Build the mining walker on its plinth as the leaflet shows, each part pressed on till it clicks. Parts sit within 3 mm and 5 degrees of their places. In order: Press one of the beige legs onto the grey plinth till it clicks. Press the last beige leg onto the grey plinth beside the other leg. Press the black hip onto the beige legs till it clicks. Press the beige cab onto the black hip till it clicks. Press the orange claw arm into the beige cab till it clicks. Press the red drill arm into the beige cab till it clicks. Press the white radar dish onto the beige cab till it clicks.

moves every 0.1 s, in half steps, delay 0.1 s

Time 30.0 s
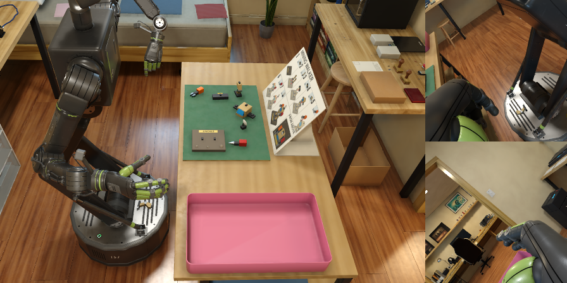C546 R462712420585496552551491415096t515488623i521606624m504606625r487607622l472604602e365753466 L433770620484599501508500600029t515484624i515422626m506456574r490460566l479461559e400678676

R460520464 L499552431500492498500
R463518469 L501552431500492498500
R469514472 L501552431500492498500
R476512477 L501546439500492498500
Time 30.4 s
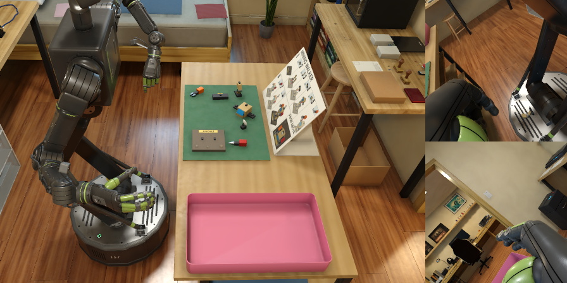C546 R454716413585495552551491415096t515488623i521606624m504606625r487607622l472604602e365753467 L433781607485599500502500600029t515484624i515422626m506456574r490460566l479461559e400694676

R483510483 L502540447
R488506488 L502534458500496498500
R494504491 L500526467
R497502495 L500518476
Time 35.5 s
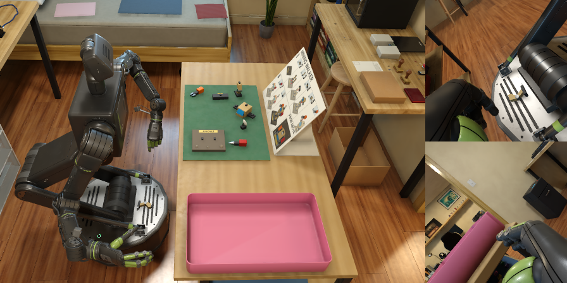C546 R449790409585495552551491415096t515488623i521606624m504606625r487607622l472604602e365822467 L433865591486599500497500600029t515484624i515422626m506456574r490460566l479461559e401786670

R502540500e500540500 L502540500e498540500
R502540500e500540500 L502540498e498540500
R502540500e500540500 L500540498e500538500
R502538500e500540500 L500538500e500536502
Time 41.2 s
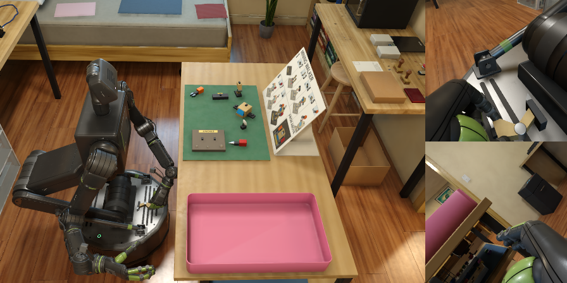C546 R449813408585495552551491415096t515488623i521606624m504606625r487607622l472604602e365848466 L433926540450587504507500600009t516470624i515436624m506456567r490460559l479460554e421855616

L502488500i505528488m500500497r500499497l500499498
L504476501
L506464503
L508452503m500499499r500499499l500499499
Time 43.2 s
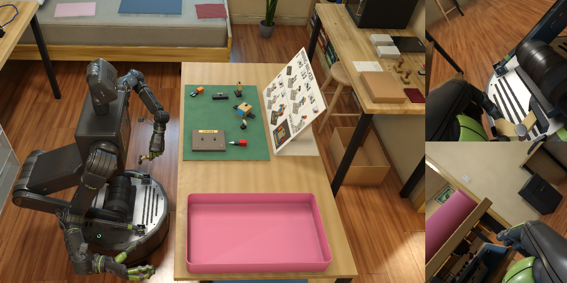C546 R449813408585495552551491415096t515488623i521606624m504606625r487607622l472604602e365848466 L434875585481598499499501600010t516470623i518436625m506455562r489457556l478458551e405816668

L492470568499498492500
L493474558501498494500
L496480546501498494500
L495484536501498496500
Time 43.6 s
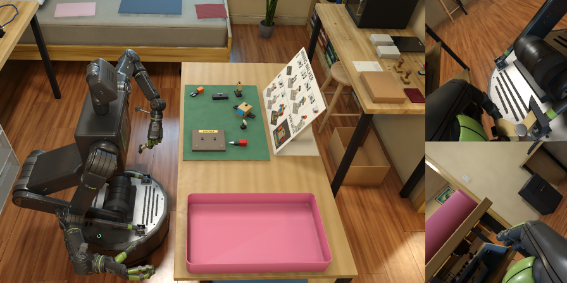C546 R449813408585495552551491415096t515488623i521606624m504606625r487607622l472604602e365848466 L432869599488599499497500600010t516470623i518436625m506455562r489457556l478458551e400789676

L497488528t505472489
L499492518
L501496508500500500500
hold
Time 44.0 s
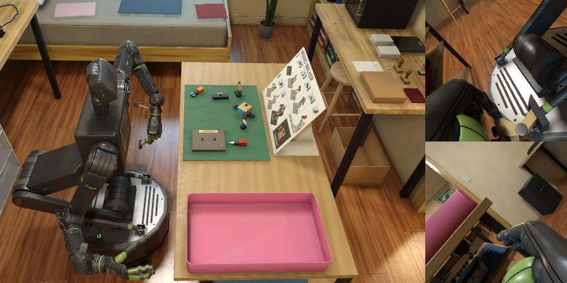C546 R449813408585496552551491415096t515488623i521606624m504606625r487607622l472604602e365848466 L431867605489599499497500600010t517470624i518436625m506455562r489457556l478458551e400777676

hold
hold
R500496500 L500496500
R500490500e498490500 L500490500e500486500
R502482500e500482502 L502482500e500480500
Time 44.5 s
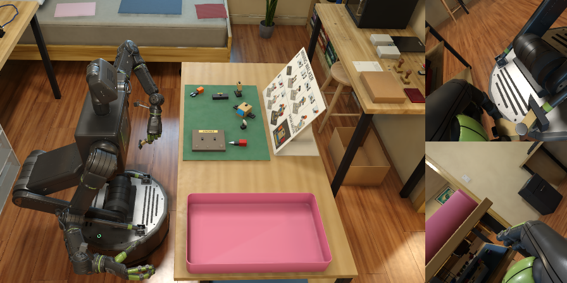C546 R449813408585496552551491415096t515488623i521606624m504606625r487607622l472604602e365848466 L431866605489599499497500600010t517470624i518436625m506455562r489457556l478458551e400776676

R502476500e502474502 L502476500e500474500
R502472500e500470502 L502470500e500468500
R502466500e500464500 L502464500e498462500
R502458500e500460500 L502458500e498456500
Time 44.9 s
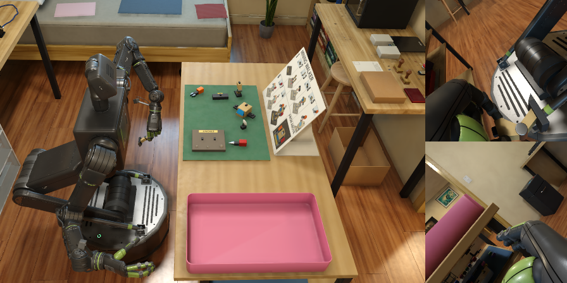C546 R449807409585496552551491415096t515488623i521606624m504606625r487607622l472604602e365843466 L431861605489599499497500600010t517470624i518436625m506455562r489457556l478458551e400771676

R502452500e498456498 L500452500e498450500
R502446498e497456495 L500446498e498444500
R500452498e498458498 L502452498e500452500
R500458500e500460500 L502460500e500458500
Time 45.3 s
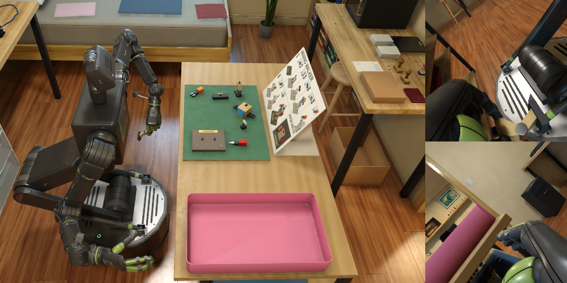C546 R449796408585496552551491415096t515488623i521606624m504606625r487607622l472604602e364833466 L431849605490599499497500600010t517470624i518436625m506455562r489457556l478458551e400760676

R502460500e500460502 L500462500e500458500
R502460500e500460500 L500460500e500456500
R502464500e502462502 L502462500e500462500
R502462500e502460500 L502460498e498460500
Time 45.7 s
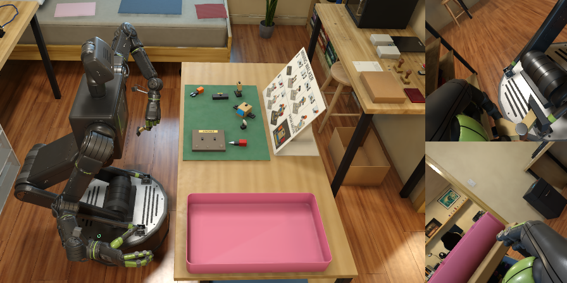C546 R449787409585496552551491415096t515488623i521606624m504606625r487607622l472604602e364824466 L431841605489599499497500600010t517470624i518436625m506455562r489457556l478458551e400751676

R502458500e500458500 L502458498e500456500
R502460498e500460500 L502460500e500458500
R502458498e500460500 L502458500t505472488e498456500
R502458500e500460500 L502458500e498458500
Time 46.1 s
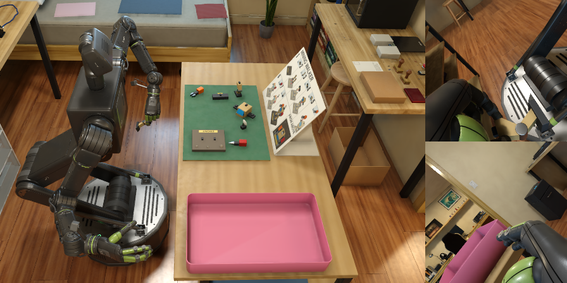C546 R449778408585496552551491415096t515488623i521606624m504606625r487607622l472604602e364815466 L431832605489599499497500600010t517470624i518436625m506455562r489457556l478458551e400742676

R502460500e500460502 L502460500e498460500
R500460500e500460500 L500460500e500458500
R500460500e500460500 L500460498e500456500
R502460500e500460500 L502460498e500458500
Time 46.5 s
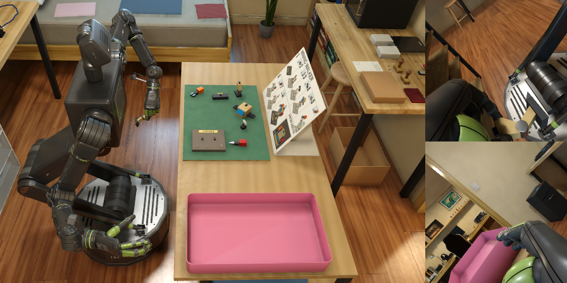C546 R449768409585496552551491415096t515488623i521606624m504606625r487607622l472604602e364804466 L431822605489599499497500600010t520470624i518436625m506455562r489457556l478458551e400731676

R502460500e500460500 L502460500e498460500
R502460500e500460500 L502460500t501472489e498460500
R502462498e502462500 L502462500e500460500
R502462498e502462500 L500462500e500460500
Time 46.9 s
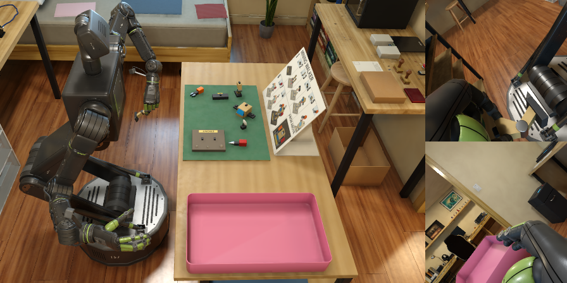C546 R449761409585496552551491415096t515488623i521606624m504606625r487607622l472604602e364798466 L431814605489599499497500600010t519470624i518436625m506455562r489457556l478458551e400725676

R502462500e500460502 L502462498e500460500
R502458500e500458500 L502458498e500458500
R502456500e500458500 L502456500e498454500
R502458500e500460500 L502458500e498456500
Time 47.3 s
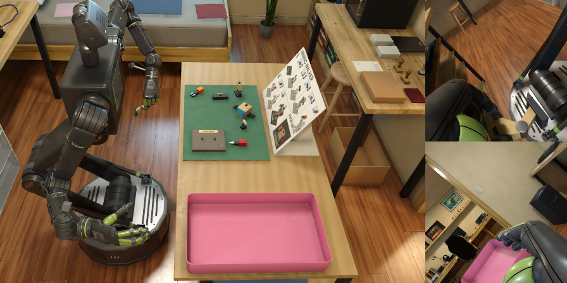C546 R449750409585496552551491415096t515488623i521606624m504606625r487607622l472604602e364786466 L431804605489599499497500600010t519470624i518436625m506455562r489457556l478458551e400713676

R502464498e500462502 L502462500e500462500
R502462498e500460500 L500460500e500460500
R502458500e500460500 L500458498e500458500
R502460500e500460500 L502460498t500472489e500460500
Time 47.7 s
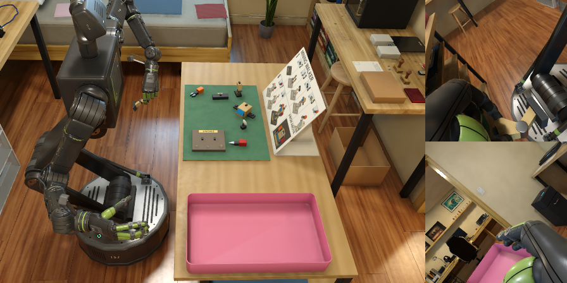C546 R449743408585496552551491415096t515488623i521606624m504606625r487607622l472604602e364780466 L431797605489599499497500600010t519470624i518436625m506455562r489457556l478458551e400707676

R502458500e500460500 L502458500e500458500
R502460500e500460500 L502458500e498458500
R502460500e500460500 L502460500e498458500
R500460498e500460500 L502462500e500460500
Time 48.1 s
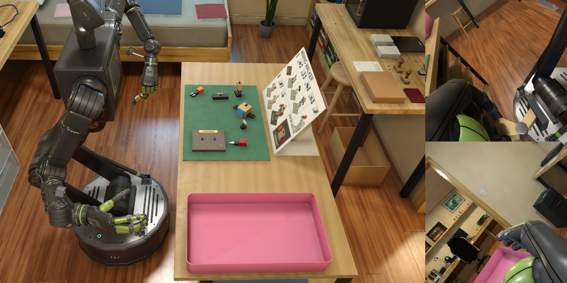C546 R449734409585496552551491415096t515488623i521606624m504606625r487607622l472604602e364771466 L431788605490599499497500600010t517470624i518436625m506455562r489457556l478458551e400698676

R500460498e500460500 L502460500e500460500
R502460500e500460500 L502458498e500458500
R502462500e502462500 L500460498e500462500
R502464500e502462502 L500464500e498464500
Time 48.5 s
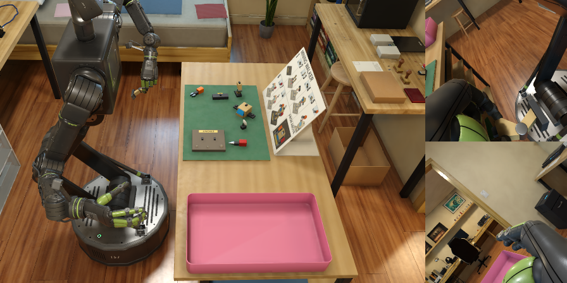C546 R449725409585496552551491415096t515488623i521606624m504606625r487607622l472604602e364762466 L431779605489599499497500600010t517470624i518436625m506455562r489457556l478458551e400689676

R502468500e503464505 L502470500e500470500
R502474500e503468505 L502474500e500476500
R502484498e502478502 L502482500e500482500
R502490498e500488500 L502488498e500488500
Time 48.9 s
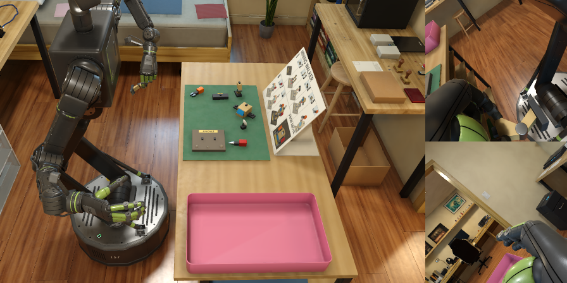C546 R449719409585496552551491415096t515488623i521606624m504606625r487607622l472604602e365754467 L431773605489599499497500600010t517470624i518436625m506455562r489457556l478458551e400683676

R502494500 Le502494500
hold
hold
E499498
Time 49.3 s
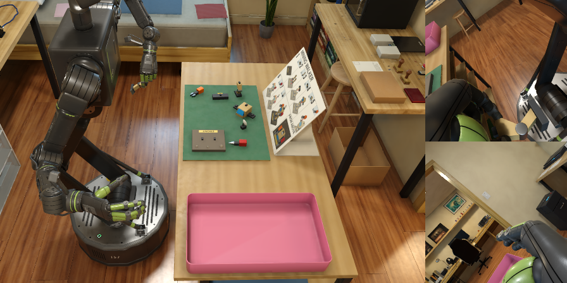C546 R449718409585495552551491415096t515488623i521606624m504606625r487607622l472604602e365753467 L431772605489599499497500600010t517470624i518436625m506455562r489457556l478458551e401681676

E493482
E483454
L502498500 E473428
E469418
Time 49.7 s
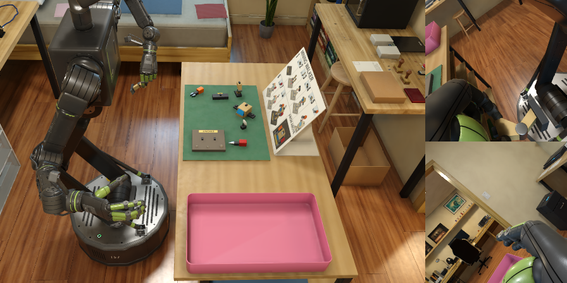C546 R449718409585496552551491415096t515488623i521606624m504606625r487607622l472604602e365753467 L431772605489599499497500600010t517470624i518436625m506455562r489457556l478458551e401681676

E474431
hold
hold
hold
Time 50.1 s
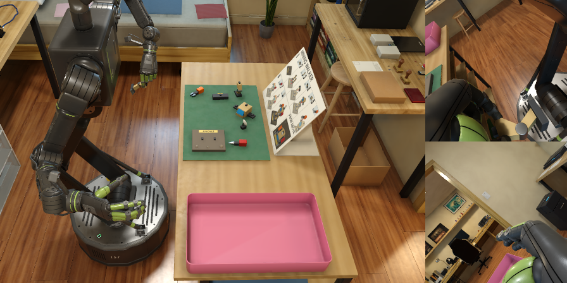C546 R449718409585496552551491415096t515488623i521606624m504606625r487607622l472604602e365753467 L431772605489599499497500600010t517470624i518436625m506455562r489457556l478458551e401681676

hold
hold
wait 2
L506482502t503472488
L514466504
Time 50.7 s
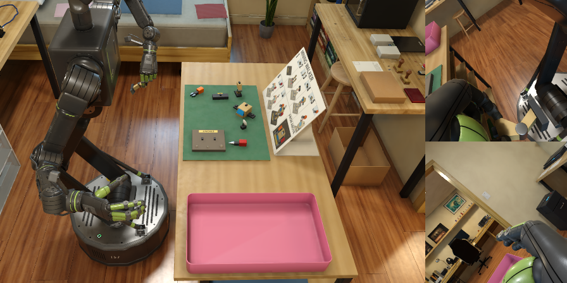C546 R449718409585496552551491415096t515488623i521606624m504606625r487607622l472604602e365753467 L431772605489599499497500600010t517470624i518436625m506455562r489457556l478458551e401681676

L532460501500496496500
L552462498500490490500
L568470490500484486500
L579482485503478480500
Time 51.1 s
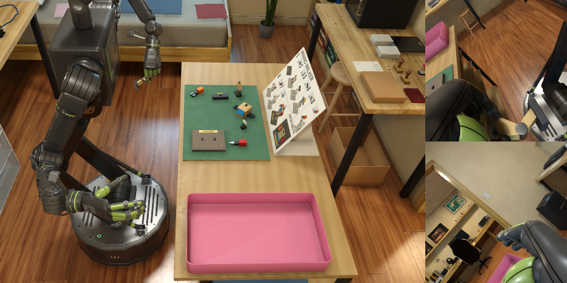C546 R449718409585496552551491415096t515488623i521606624m504606625r487607622l472604602e365753467 L438764605493600499493500600010t517470624i518435625m506455562r489457556l478458551e400676676

L585492481505476476500
L585498479505476474500
L581502477507474476500
L579502477509474476500
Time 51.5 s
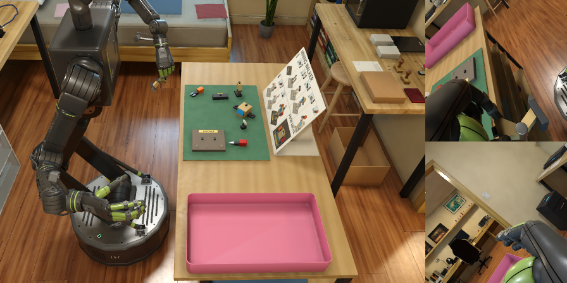C546 R449718409585496552551491415096t515488623i521606624m504606625r487607622l472604602e365753467 L456762601510600502476500597010t517470623i518435625m506455562r489457556l478458551e401688676

L577502475511474474500e525606479
L573502470511474474500e531610467
L567502464511474476500
L559504460513474478500
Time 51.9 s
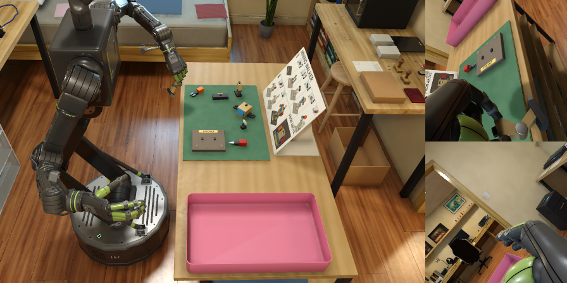C546 R449718409585496552551491415096t515488623i521606624m504606625r487607622l472604602e364753467 L474762596526596512458500591010t517470623i518435625m506455562r489457556l478458551e406713671

L550504456515476478500
L538504455517476479500
L521504461517474479500
L509504466517474481500
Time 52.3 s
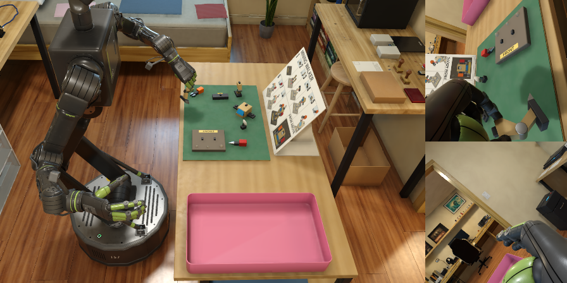C546 R449718408585496552551491415096t515488623i521606624m504606625r487607622l472604602e364753467 L486763586538587530439500579010t517470623i518435625m506455562r489457556l478458551e416741652

L501504476519476481500
L503504484521476481500
L521504483521474483500
L545506477521474485500
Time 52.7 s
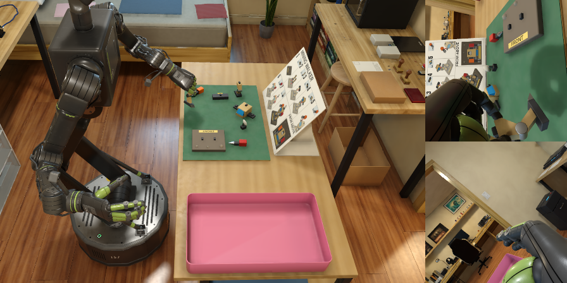C546 R449718408585496552551491415096t515488623i521606624m504606625r487607622l472604602e364753467 L487764582542578547426499567010t517470623i518435625m506455562r489457556l478458551e418750641

L559504474521474485500
L563506474522474487500
L565506472522476487500
L565506472522476487500
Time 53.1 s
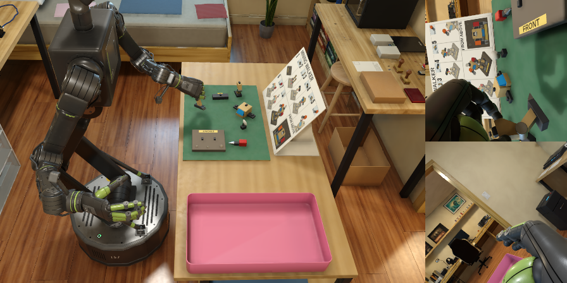C546 R449718408586496552551491415096t515488623i521606624m504606625r487607622l472604602e364753467 L498765577538564567414499551010t517470623i518435625m506455562r489457556l478458551e428756623

L563508474520478491500
L559510476518482493500
L549512482514486494500e538484451
L539512485510490496500
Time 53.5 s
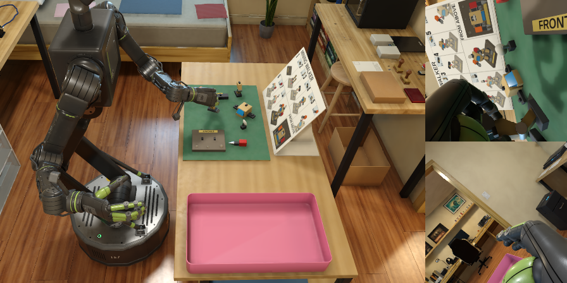C546 R450718408586496552551491415096t515488623i521606624m504606625r487607622l472604602e364753467 L513766571529548583406499534010t517470623i518435625m506455562r489457556l478458551e440754603

L524512493
L510514498500498498500
hold
hold
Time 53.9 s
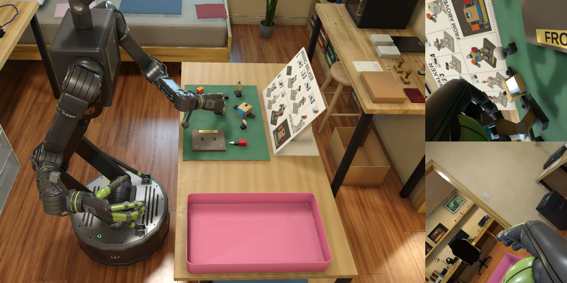C546 R450718408585496552551491415096t515488623i521606624m504606625r487607622l472604602e364753467 L517769570526545585405499530010t517470623i518435625m506455562r489457556l478458551e442753600

L500500502500502500500
hold
hold
L498502500
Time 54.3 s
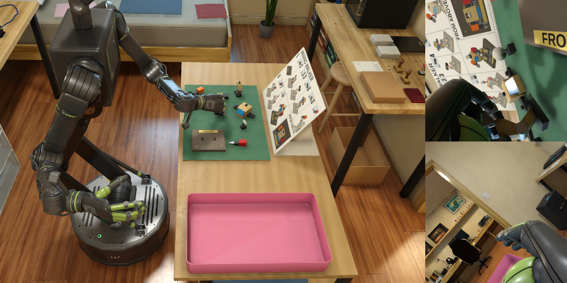C546 R450718408585496552551491415096t515488623i521606624m504606625r487607622l472604602e365753467 L517769570527545585405499530010t517470623i518435625m506455562r489457556l478458551e442753600

L498508500502500500500
L498510500
L498510502
L498508502502500500500
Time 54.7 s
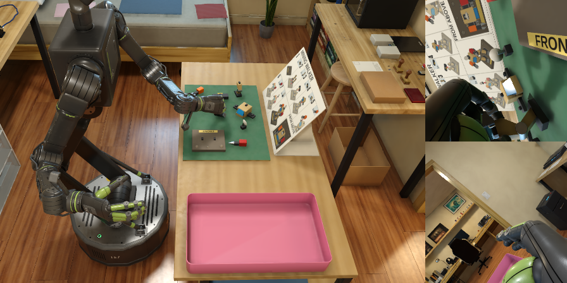C546 R450718408585496552551491415096t515488623i521606624m504606625r487607622l472604602e365753467 L517771569527544586405499530010t517470623i518435625m506455562r489457556l478458551e441753600

L498508502t502479493i501522492
Lt501493498i500508498
Lt500501500i501499500
Lt499503500i501497500
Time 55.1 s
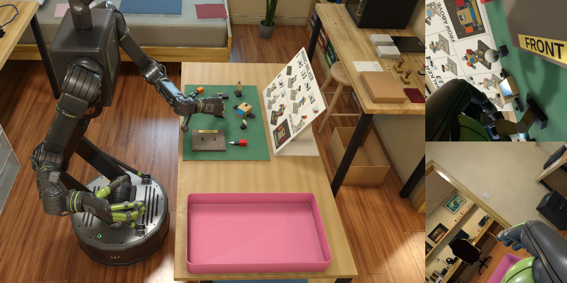C546 R450718408585496552551491415096t515488623i521606624m504606625r487607622l472604602e365753467 L517773569527543586405498530011t518471624i517435625m506455562r489457556l478458551e441754600

L500500502t499504500i501495500
Lt498511500i499490500m500501505r500502504l501502504
Li498492500m500501506r500501503l500501503
Lt499506500i498496500m500500506r500501506l501502505
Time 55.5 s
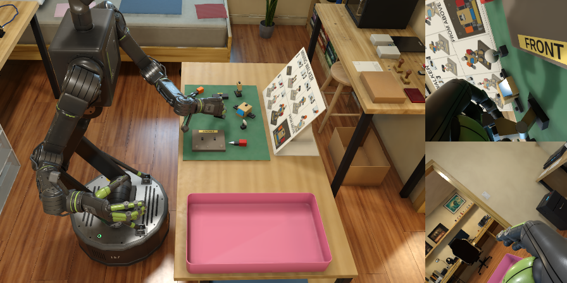C546 R450718408585496552551491415096t515488623i521606624m504606625r487607622l472604602e365753467 L517773569527543586405498530020t517476624i518428625m506455564r490458557l478459552e441754600

Lm500500506l500500503
Li499500500m500501505r500500502l500500503
Lm500501504r500500502l500500502
Lr500500502
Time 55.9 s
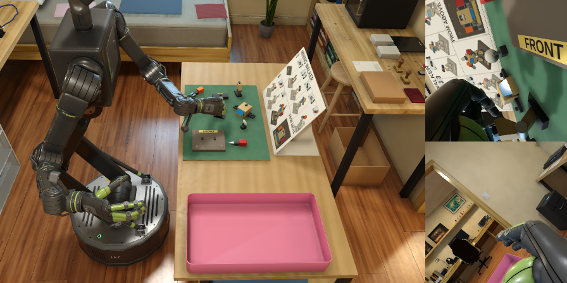C546 R450718408585496552551491415096t515488623i521606624m504606625r487607622l472604602e365753467 L517773569527543586405498530027t516482624i515424625m506456573r490459563l478460557e441754600

Ll501500501
Lr500500502l501500501
hold
hold
L498498502r500501501l500501501
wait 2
